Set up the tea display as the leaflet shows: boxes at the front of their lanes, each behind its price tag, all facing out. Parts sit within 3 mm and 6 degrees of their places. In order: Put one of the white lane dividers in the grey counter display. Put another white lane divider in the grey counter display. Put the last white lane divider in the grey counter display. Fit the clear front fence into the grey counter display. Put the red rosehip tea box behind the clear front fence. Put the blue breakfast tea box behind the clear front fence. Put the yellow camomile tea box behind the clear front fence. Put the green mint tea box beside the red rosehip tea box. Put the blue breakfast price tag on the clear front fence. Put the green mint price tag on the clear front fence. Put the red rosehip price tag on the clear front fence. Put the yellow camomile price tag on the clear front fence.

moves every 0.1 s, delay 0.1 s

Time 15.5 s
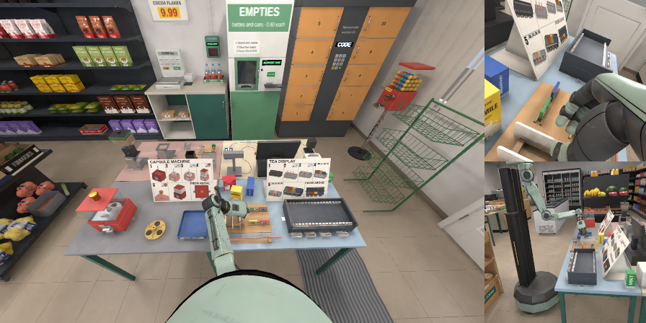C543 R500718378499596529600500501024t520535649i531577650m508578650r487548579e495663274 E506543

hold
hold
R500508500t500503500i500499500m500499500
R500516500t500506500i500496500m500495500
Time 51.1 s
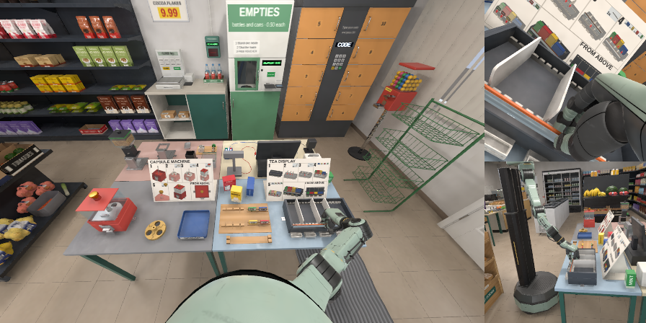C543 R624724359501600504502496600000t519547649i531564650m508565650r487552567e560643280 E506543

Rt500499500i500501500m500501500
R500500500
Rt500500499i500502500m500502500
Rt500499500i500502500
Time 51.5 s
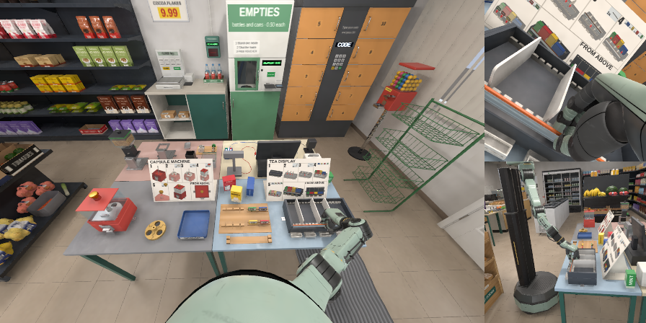C543 R624724359501600504502496600002t519545649i531565650m508567650r487552567e560643280 E506543

hold
R500496500t500496500i500506500m500504500r500500501
R499489500t501493500i500511500m500508500r500498505
R497476501500499499500t501490500i500512500m500511500r500499506
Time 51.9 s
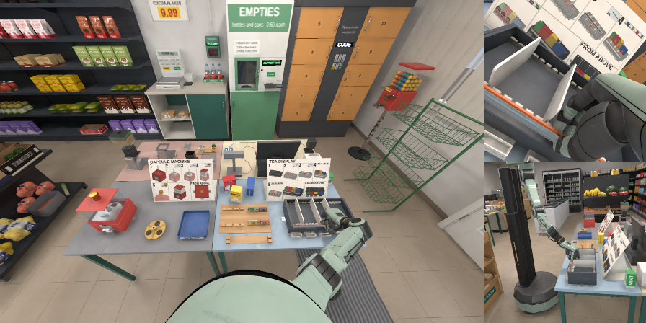C543 R624723359501600504502496600006t519543649i531568650m508568650r487552568e560644280 E506543

R493464502500498499500t500489500i500511500m500512500r500499506
R488454504500496499500t500489500i500510501m500511500r500499506
R484447506500494499500t500489500i500510500m500511500r500498505
R477447508500492498500t500489500i500511500m500511500r500498504
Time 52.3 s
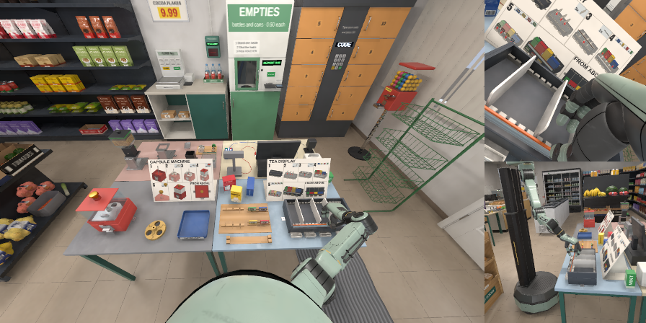C543 R621708360502600504499496600032t519531649i531582650m508582650r487550575e555648278 E506543

R470451510500490497500t500488500i500511500m500511500r500499503
R459465513499486496500t500488500i500511500m500511500
R450478517500482495500t500488500i500511500m500511500
R443490520501479495500t500489500i500511500m500511500
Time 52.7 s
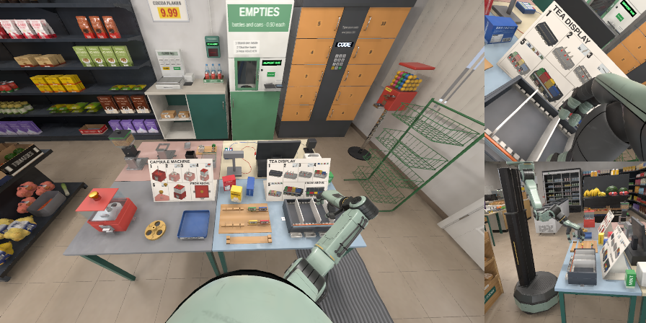C543 R608688364508600505483496599060t519517649i531595650m508596650r487548580e549650279 E506543

R439498520501478495500t500489500i500511500m500511500
R438501520502478494500t500489500i500511500m500511500
R438501520503478494500t500488500i500511500m500511500
R438500520503478495500t500488500i500510500m500511500
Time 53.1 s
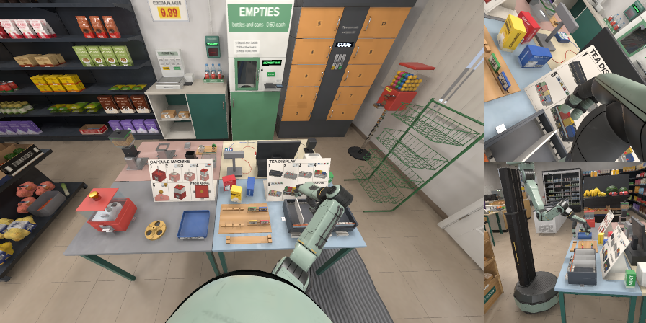C543 R583685373515598511453497588088t519503649i531610650m508610650r487549580e539654281 E506543

R439500520504478496500t501490499i500509500m500510500
R440501519505478496500m500506500
R440501519505479496500
R440500519505479496500
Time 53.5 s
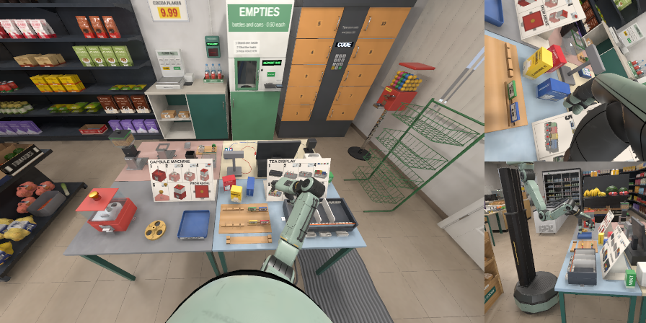C543 R557685382518596522427498568113t520490648i531622650m508623650r487549580e530656283 E506543

R440500519506478497500
R441501519506478497500
R442500519506479498500
R441500519507479499500
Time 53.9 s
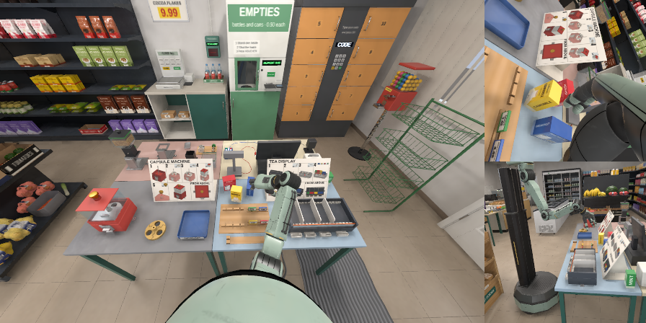C543 R531686391515593535409499541114t520490648i531622650m508623650r487549580e522656287 E506543

R442501519507478499500
R442501519507478499500
R442500520507479500500
R443500519507479500500
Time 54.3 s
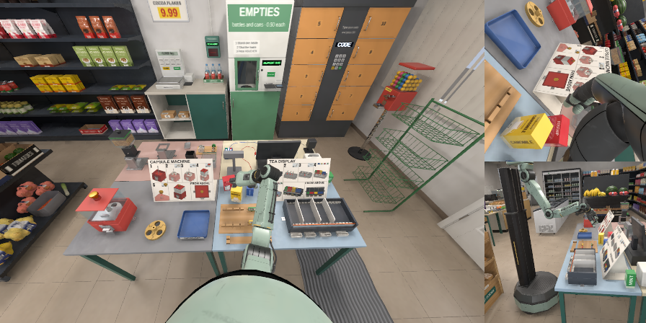C543 R504685400504588547400500509114t520489648i531622650m508623650r487549580e516654294 E506543

R447500518507480501500
R459500514505485501500
R473500509503490501500
R487500504502494501500
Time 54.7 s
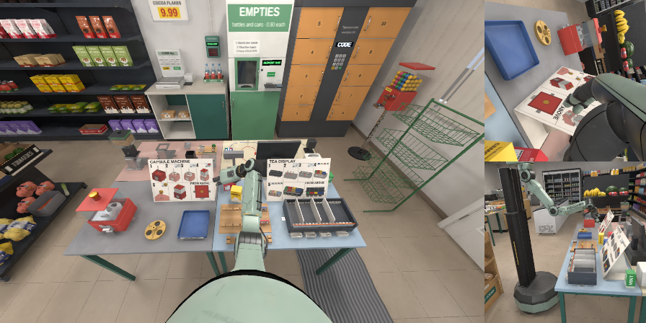C543 R481686408490584554402500481114t520489648i531622650m508623650r487549580e510648303 E506543

hold
hold
R501500500
R501500501
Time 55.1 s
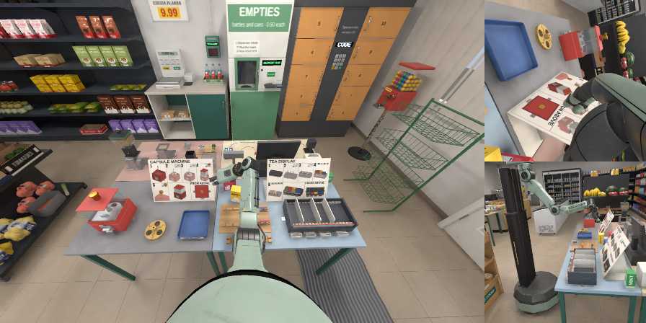C543 R478685409486582555403500476114t520489648i531622650m508623650r487549580e509647305 E506543

B507500501
R501500500 B520500501
B533500500
B542500500
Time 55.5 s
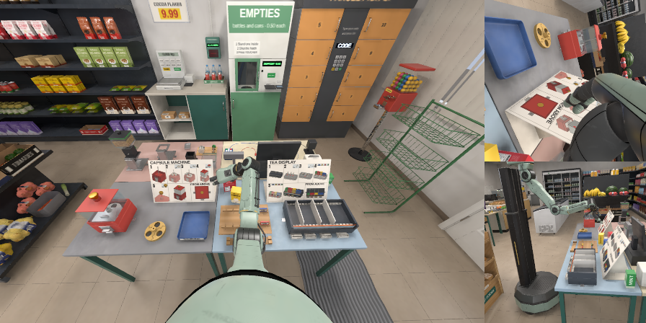C543 R478685411486582555403500476114t520489648i531622650m508623650r487549580e509647307 E506543

B547500500
B545500500
B537500500
B524500500
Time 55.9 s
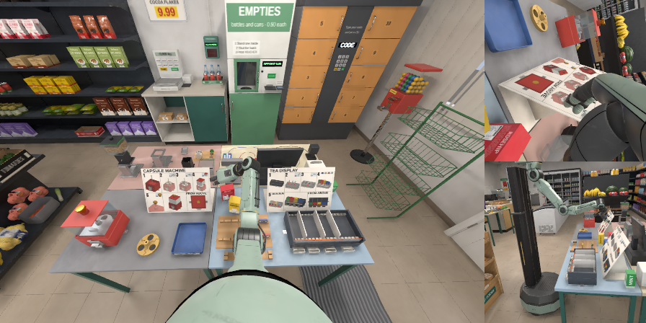C543 R478686409486583555403500476114t520489648i531622650m508623650r487549580e509647304 E506543

B511500500
hold
hold
hold
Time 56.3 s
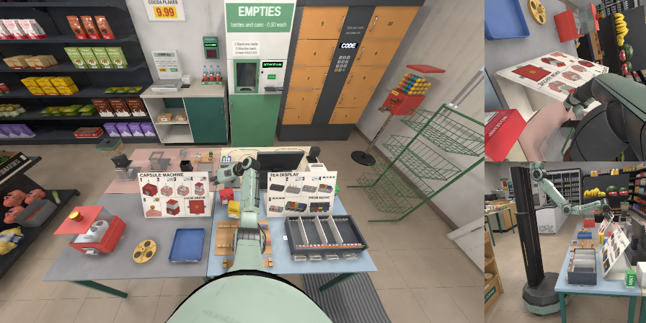C543 R478686409486583555403500476114t520489648i531622650m508623650r487549580e509647305 E506543

hold
hold
hold
hold
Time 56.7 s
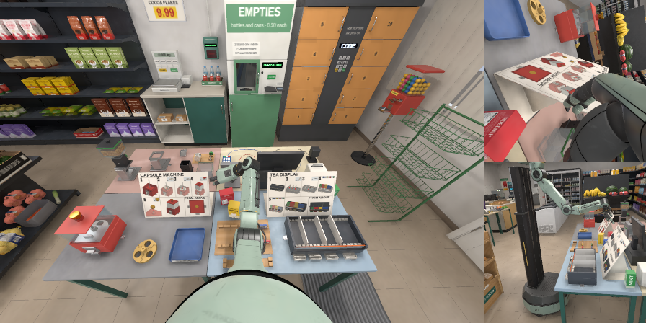C543 R478686409486583555403500476114t520489648i531622650m508623650r487549580e509647304 E506543

E498500
E481500
E453500
E424500
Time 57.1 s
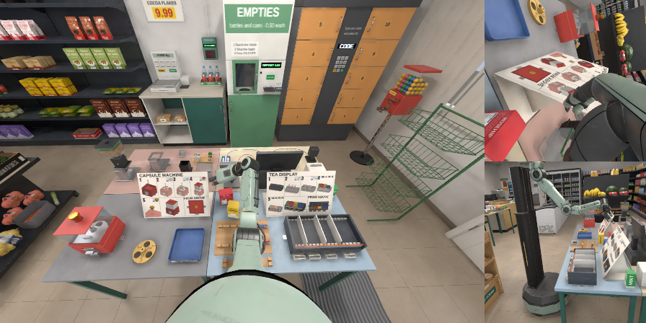C543 R475685409485582555403500474114t520489648i531622650m508623650r487549580e508647305 E505543

E410500
E417500
E444500
hold
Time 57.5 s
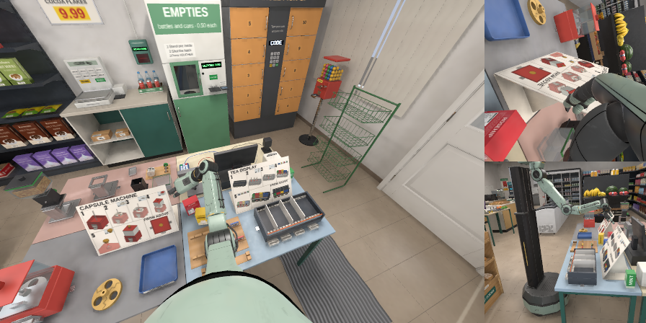C543 R416685389468582547418500443114t520489648i531622650m508623650r487549580e482647302 E485543

hold
hold
hold
hold
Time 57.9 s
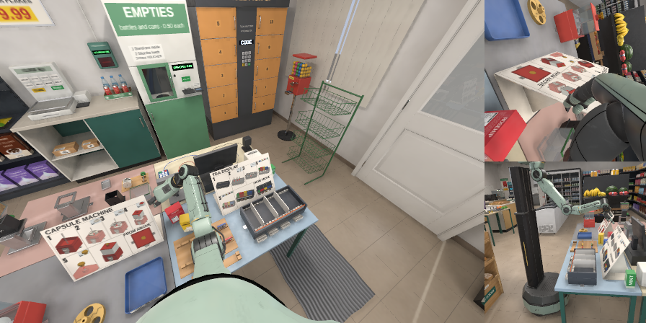C543 R401685380463583543424500435114t520489648i531622650m508623650r487549580e475647300 E479543

hold
R500510500
R500522500
R500537501
R500546501500501500500
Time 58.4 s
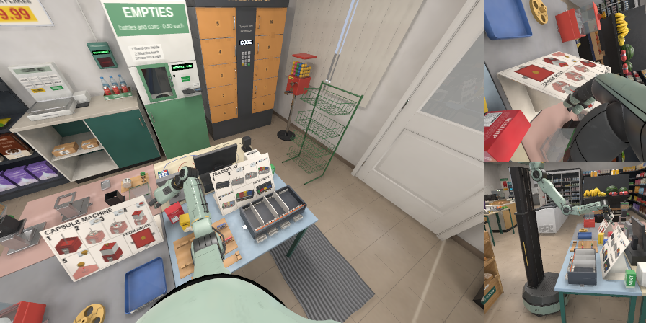C543 R401690380463583543424500435114t520489648i531622650m508623650r487549580e475647299 E479543

R500541501
R500528501
R501513500501500500500
hold
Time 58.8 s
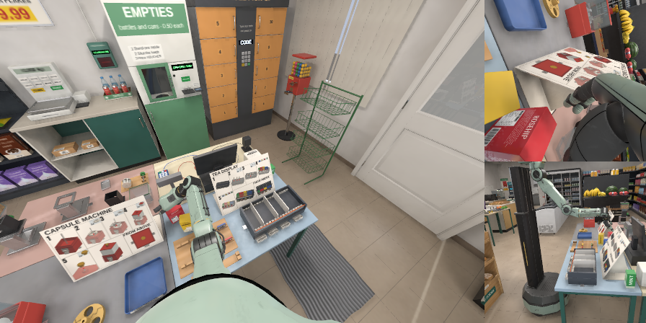C543 R401707380464583543423500436114t520489648i531622650m508623650r487549580e475646300 E479543

hold
hold
R499508500t500504501i500499500m500499500
R499516500t500507501i500496500m500496500
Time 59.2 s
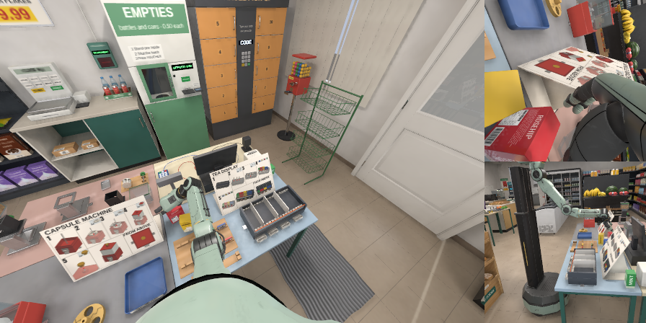C543 R401708380464582544423500436114t520489648i531622650m508623650r487549580e475647300 E479543

R500518500i500496500
R501516501t499504500i500496500m500496500
R500513501t499503500i500496500m500496500
R500511500i500496500m500496500
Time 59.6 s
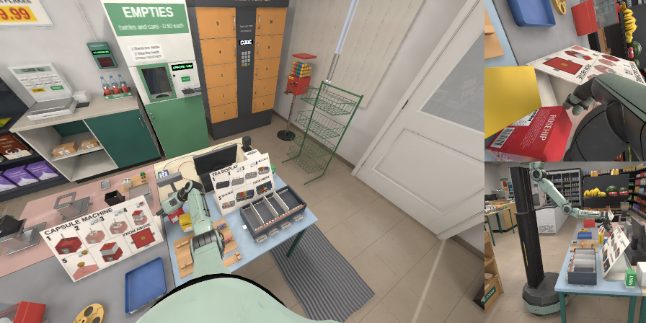C543 R401715380464582543423500436103t520496649i531618650m508619650r487549580e474645301 E479543

R500510499t500503500i500497500m500496500
R500507500i500497500m500495500
R500504500t500503500i500497500
Rt500503500i500497500m500495500
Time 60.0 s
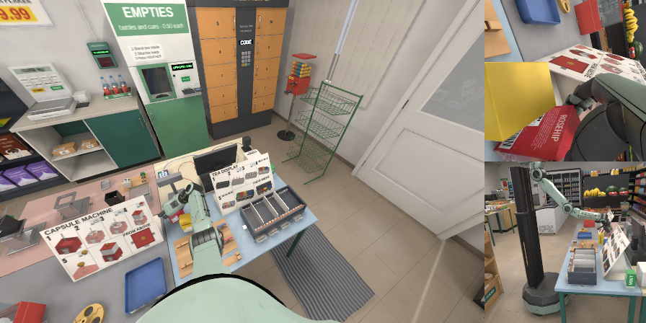C543 R401719380464582544423500436095t519500649i531613650m508614650r487549580e474644303 E479543

Ri500497500m500495500
Rt500502500i500497500m500495500
R500499500t500498500i500497500m501500500
R502495500500501500500i500496500
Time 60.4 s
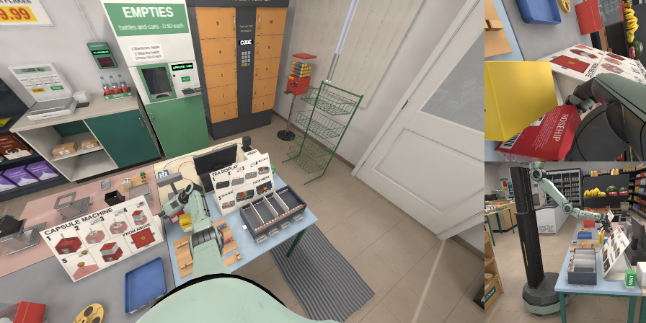C543 R401720380464582544423500436088t520502649i530609650m508609650r487549580e474644303 E479543

R504489500500503500500i500501500m500500499
R509483501500507500500t500507500i500499500m500496499r500500498
R513477501500510500500t500515500i500496500m500492499r500500496
R515475500500511500500t501519500i500492500m500491499
